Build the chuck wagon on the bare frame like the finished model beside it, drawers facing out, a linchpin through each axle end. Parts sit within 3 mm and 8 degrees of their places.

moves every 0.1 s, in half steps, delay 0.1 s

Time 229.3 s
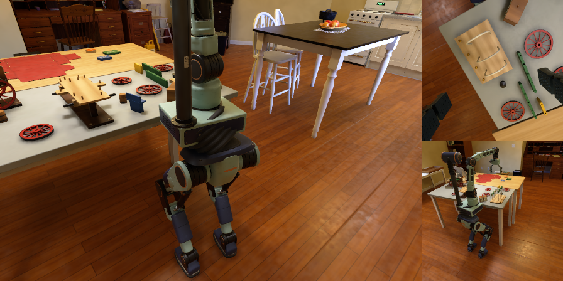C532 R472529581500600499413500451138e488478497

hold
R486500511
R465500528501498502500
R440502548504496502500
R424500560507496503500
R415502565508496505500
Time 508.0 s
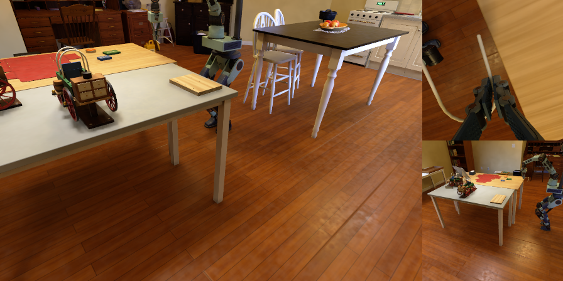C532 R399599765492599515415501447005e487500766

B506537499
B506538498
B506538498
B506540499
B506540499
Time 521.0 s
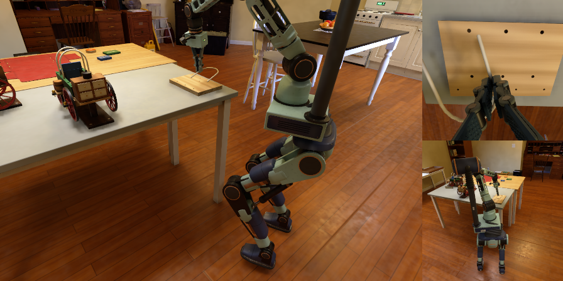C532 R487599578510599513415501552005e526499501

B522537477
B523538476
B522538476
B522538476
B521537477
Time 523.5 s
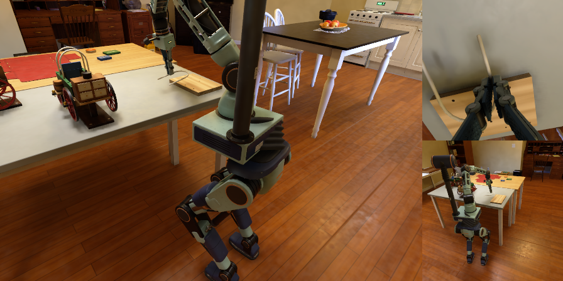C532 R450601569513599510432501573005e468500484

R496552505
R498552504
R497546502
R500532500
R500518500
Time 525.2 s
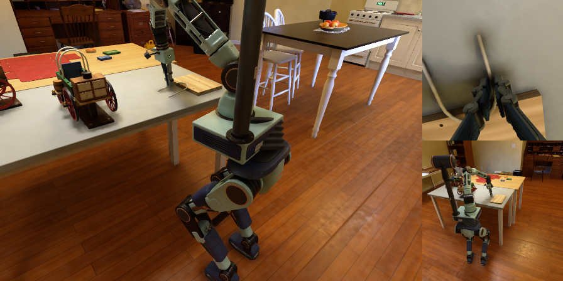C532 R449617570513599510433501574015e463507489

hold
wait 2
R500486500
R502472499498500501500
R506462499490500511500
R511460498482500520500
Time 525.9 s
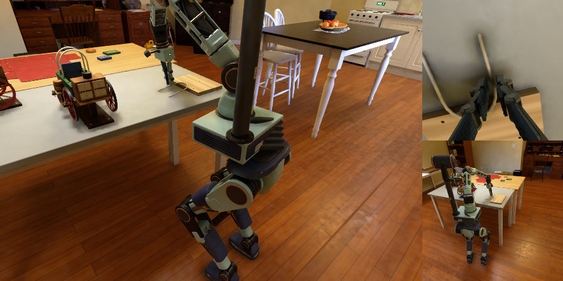C532 R449614570513599509433501574016e464505488

R518468499477500528500
R519478496472500531540
R522488494472500531540
R525494494472500531540
R526498493472500531540
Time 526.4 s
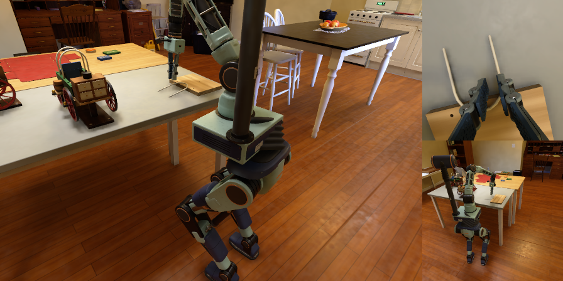C532 R454607569488598487433501574023e478499500

R524502493473500533540
R523508491473500533540
R520510490474500530540
R515514491474500530540e524538563
R511516491474500530531
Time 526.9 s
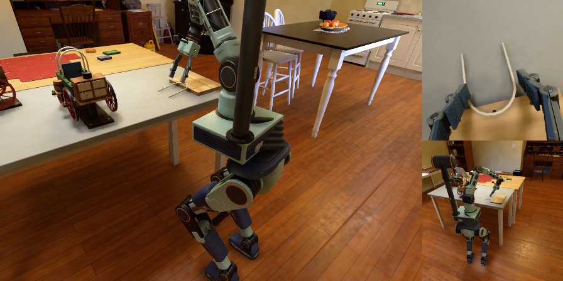C532 R460607567461584464433501574091e488503516

R505516492478500525500
R501512495484500519500
R499510494487500513500
R498508497491500508500
hold
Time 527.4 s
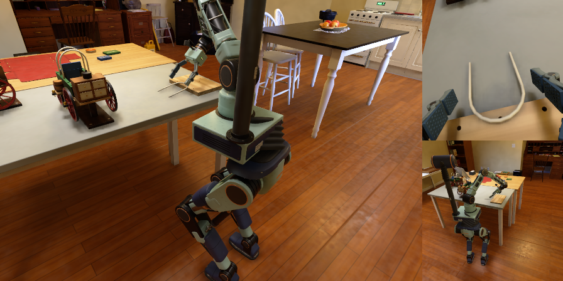C532 R461611565445566449433501574122e493513529

hold
hold
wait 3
R502500499
hold
hold
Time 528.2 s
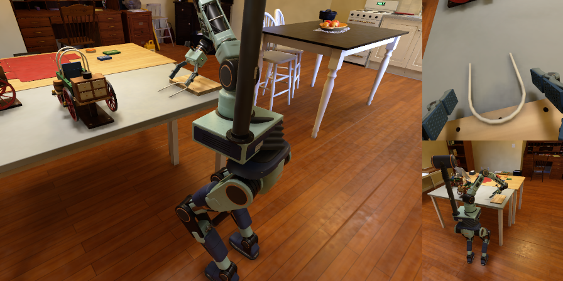C532 R461611565444564448433501574122e493514530

hold
R492524491
R485546486
R485544486498500501500
R490528492
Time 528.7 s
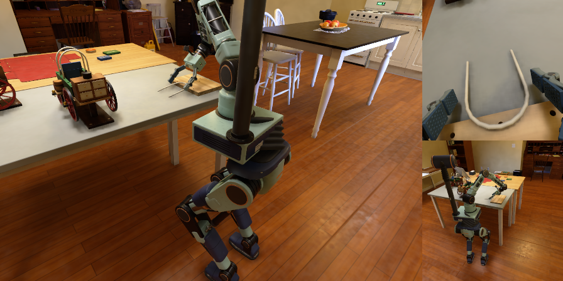C532 R459617563444564448433501574122e492516531

R496512498
hold
R500500500
R500500500503500501470
hold
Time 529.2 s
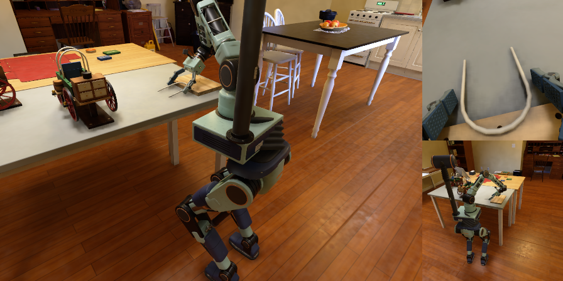C532 R458620562443564448433501574122e491518532

R500500500500500500500
R500500500
hold
hold
hold
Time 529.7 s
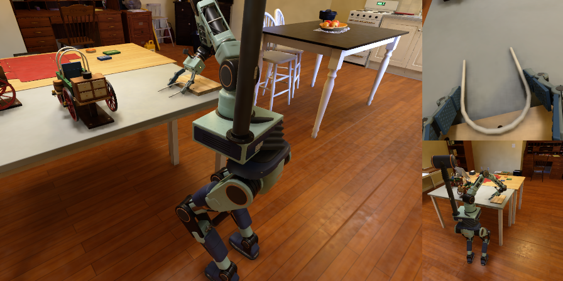C532 R458620562443564448433501574102e492517532

hold
R500476500
R497448499
R497420499505498501500
R495404499509496504500e508446455
R490394499516494504500
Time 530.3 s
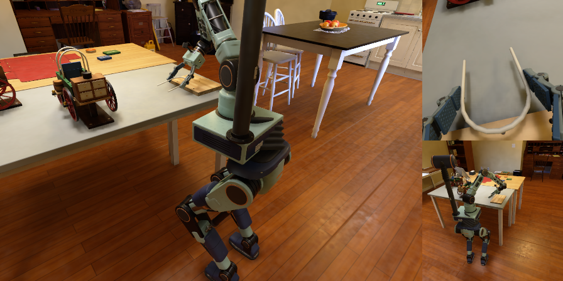C532 R458610562443564449433499574102e493511528

R482398497523490507500
R475398497528486509500
R467400496533484508500
R458402492535484507500
R452408489534484505500
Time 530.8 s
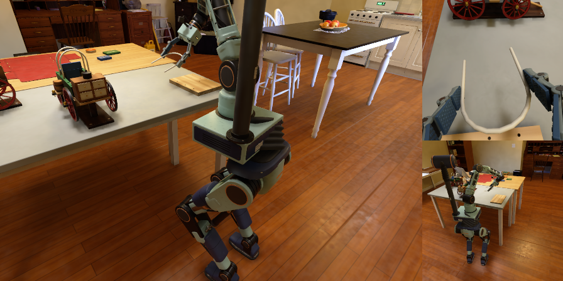C532 R452581561443572460426478564102e497494510

R443412487533484504500
R434416484533484504500
R428424478533482504500
R423432474533482504500
R418440468534482503500
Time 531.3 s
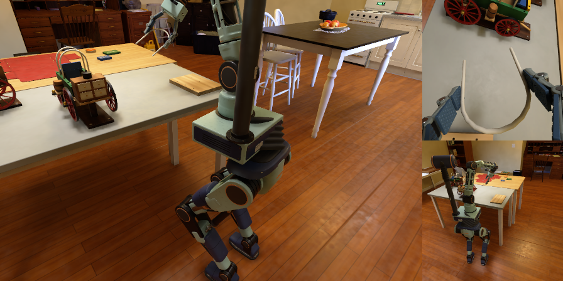C532 R436558557446580475419458541102e501485493

R420448464533482501500
R416454457532480499500
R414462449531480498500
R417470443531480498500
R419476439533480497500
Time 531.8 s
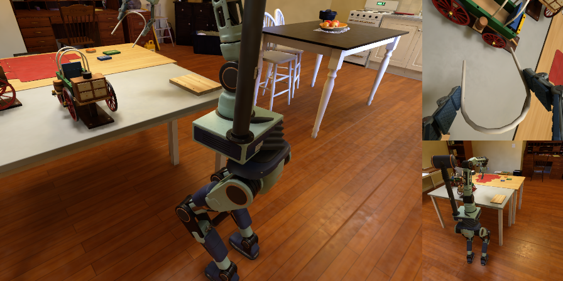C532 R413544546449586491414450510102e502482482

R421480431533480497500
R428488427531480493500
R432492422530480491500
R434498418530480491500
R440504415530480491500
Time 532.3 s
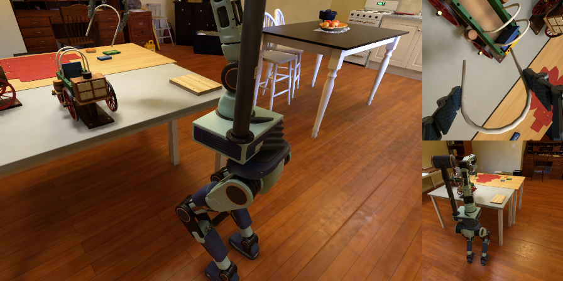C532 R393540526455589508412457479102e499481474

R446510411529480490500e474506464
R454524411528480488500
R457538414527480486500
R466556425527480486500
R474572434526480485500
